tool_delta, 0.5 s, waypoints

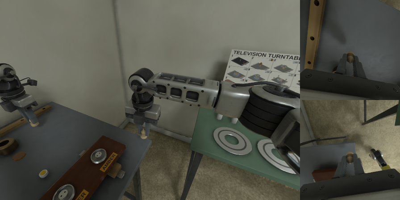R -23 367 334, 0 100 1, 95 1 -32, 19. L -497 370 400, 0 100 1, 95 0 -30, 19. Base. Head 6 34. Camera 1240, 0 56 83, 100 0 0

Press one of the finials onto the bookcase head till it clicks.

R521593436500500501482 L518585434500500500481 B500500500 E499500
